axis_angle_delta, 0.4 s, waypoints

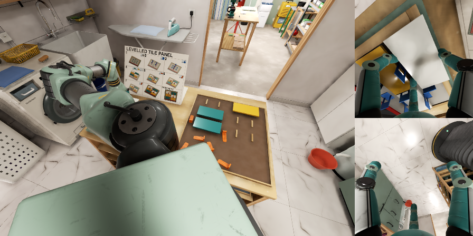R 344 -476 268, 0 0 -100, 0 100 0, 142, tips 0 -82 147, 71 41 147, -71 41 147. L -65 770 47, 2 4 -100, 61 79 5, 82, tips 0 62 146, 34 -23 146, -37 -23 146. Base. Head 71 50. Camera 46 74 640, 21 61 -76, 95 -33 0

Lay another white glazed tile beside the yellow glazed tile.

right position: 0.0 0.0 0.0; rotation: 0.54 0.84 -0.03 0.1
left position: 0.1 -0.1 -1.1; rotation: 0.98 0.13 0.15 0.1; gripper: 6.7; thumb: 0.0 -1.3 0.1; index: -0.5 0.8 -0.1; middle: 0.2 0.6 -0.1
base: 0.0 0.0 0.0
head: -0.1 0.0
